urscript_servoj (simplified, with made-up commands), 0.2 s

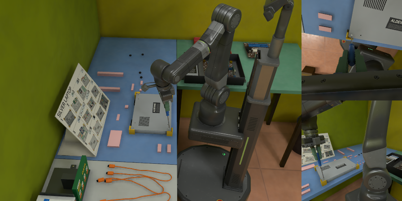R joints -56 9 99 4 80 -152, 278 234 183, -13 -6 -99, 45 -89 0, 13. Torso joints 373. Base. Camera 95 1314 1151, 18 -74 -65, -97 -24 0
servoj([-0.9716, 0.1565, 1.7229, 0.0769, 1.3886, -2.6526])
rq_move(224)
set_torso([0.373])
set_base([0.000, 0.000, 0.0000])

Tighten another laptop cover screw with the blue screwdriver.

servoj([-0.9707, 0.1596, 1.7206, 0.0767, 1.3876, -2.6527])
rq_move(245)
